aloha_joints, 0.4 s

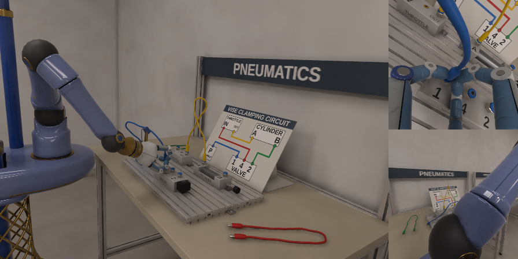R joints 105 46 43 123 73 35 -60, 416 -314 87, 88 15 -45, 17 -99 -1, 9, tips 0 -16 133, 9 8 130, -3 9 129. Torso joints 527. Base. Camera -78 -1221 461, 54 81 -23, 84 -55 6
[1.838, 0.797, 0.756, 2.143, 1.267, 0.610, -1.050, 0.06, 0.000, -0.016, 0.133, 0.009, 0.008, 0.130, -0.003, 0.009, 0.129, 0.527, 0.000, 0.000, 0.000]

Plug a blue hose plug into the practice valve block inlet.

[1.835, 0.809, 0.752, 2.139, 1.270, 0.601, -1.060, 0.00, 0.000, -0.004, 0.126, 0.002, 0.002, 0.124, 0.000, -0.001, 0.124, 0.526, 0.000, 0.000, 0.000]
